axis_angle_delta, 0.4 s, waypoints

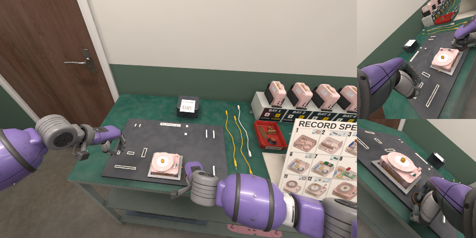R 373 -18 10, 0 -1 -100, 99 16 0, 6, tips 18 32 106, 18 62 108, 6 43 74, -10 40 66. L 411 259 134, -1 0 -100, -86 51 0, 12, tips 15 -33 124, 24 -61 125, 7 -60 126, -10 -40 66. Base. Head 5 45. Camera 104 7 622, 71 6 -70, 8 -100 0

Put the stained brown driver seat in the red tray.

right position: 0.0 0.0 0.0; rotation: 0.91 -0.29 0.30 0.1; gripper: 0.0; thumb: 0.0 0.5 0.0; index: 0.1 -0.5 0.0; middle: 0.0 0.0 0.0; ring: 0.0 0.0 0.0
left gripper: 1.3; index: 0.0 0.0 0.0; middle: 0.0 0.0 0.0; ring: 0.0 -0.1 -0.1
base: 0.0 0.0 0.0
